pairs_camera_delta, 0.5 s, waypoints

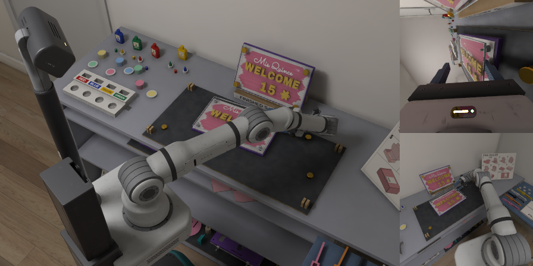R 287 -53 1926, -82 -11 56, 31 74 60, 81. Base. Camera 1487, -5 -67 -74

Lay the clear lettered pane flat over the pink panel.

position x=+12 y=+6 z=-4 rotation rx=-7.8 ry=+10.8 rz=-9.0 grip=-1 | base forward=+0 left=+0 turn_left=+0.0
